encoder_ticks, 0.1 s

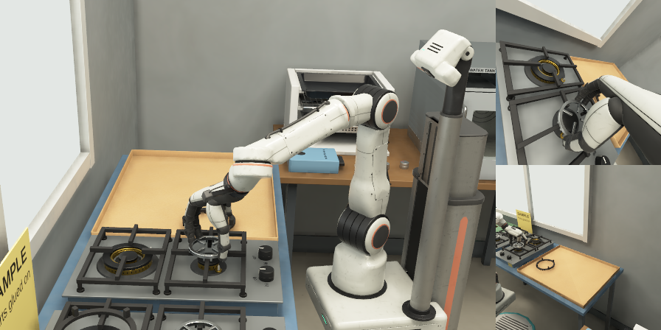R joints -31 -4 107 -67 96 70, 508 109 915, -1 0 -100, 49 -87 0, 91, tips 22 10 177, 34 122 178, 9 123 177, -15 61 79, -31 60 72. Torso joints 289. Base. Camera 671 1443 1676, -17 -91 -38, -98 17 3
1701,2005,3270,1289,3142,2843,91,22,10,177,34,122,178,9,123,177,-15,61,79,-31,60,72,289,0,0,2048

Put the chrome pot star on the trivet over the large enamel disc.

1701,2006,3274,1291,3136,2850,77,23,36,175,33,109,177,9,109,176,-15,62,79,-31,59,72,289,0,0,2048
